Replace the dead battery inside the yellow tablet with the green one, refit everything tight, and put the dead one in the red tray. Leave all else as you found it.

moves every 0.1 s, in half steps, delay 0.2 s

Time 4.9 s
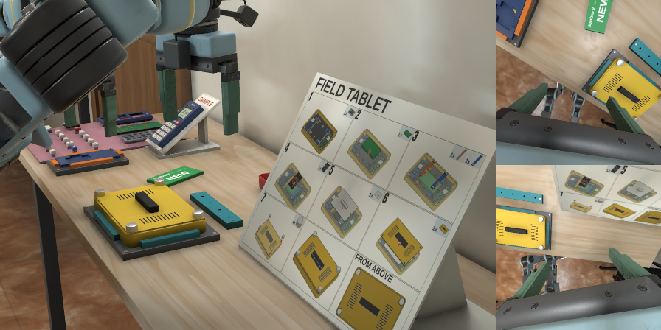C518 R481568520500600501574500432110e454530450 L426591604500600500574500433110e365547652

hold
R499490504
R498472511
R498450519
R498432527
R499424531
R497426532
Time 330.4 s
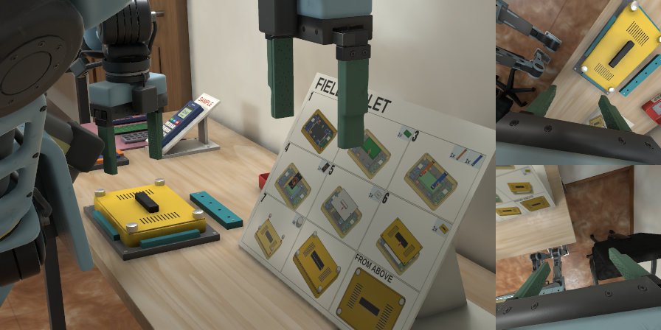C518 R513543421500600500544500410110e460511370 L455588538499600500564500577080e423547607

done
